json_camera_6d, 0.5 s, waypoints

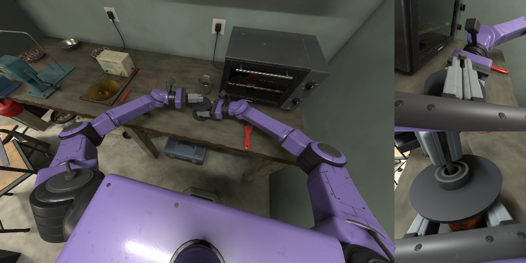R 23 -125 717, -89 -10 45, 33 -81 48, 61. L 17 -164 649, 100 0 2, 1 86 -51, 5. Camera 1338, 0 -51 -86
{"right": {"position": [0.023, -0.125, 0.717], "rotation": [-0.322, -0.573, -0.754, 0.330, -0.814, 0.477], "gripper": 0.061}, "left": {"position": [0.017, -0.164, 0.649], "rotation": [0.016, -0.509, -0.860, 0.010, 0.861, -0.509], "gripper": 0.005}}

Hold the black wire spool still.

{"right": {"position": [0.023, -0.125, 0.717], "rotation": [-0.322, -0.572, -0.754, 0.330, -0.815, 0.476], "gripper": 0.051}, "left": {"position": [0.017, -0.160, 0.656], "rotation": [0.017, -0.509, -0.861, 0.010, 0.861, -0.509], "gripper": 0.000}}
